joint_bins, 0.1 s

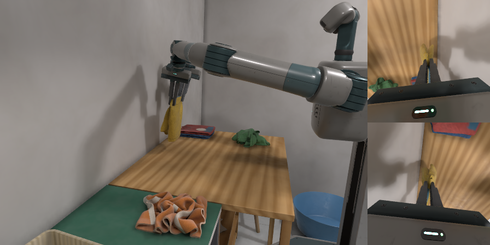R joints 94 26 -74 75 -93 91 -43, 760 -122 1025, 20 19 -96, -98 -3 -21, 9. L joints 104 14 -93 68 -81 79 -32, 762 3 1026, 20 -20 -96, 98 7 19, 8. Torso joints 625. Base. Camera 329 1243 1254, 28 -93 -24, -96 -29 1

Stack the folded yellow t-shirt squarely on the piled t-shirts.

128 128 128 128 128 128 128 9 128 128 128 128 128 128 128 9 128 129 106 128
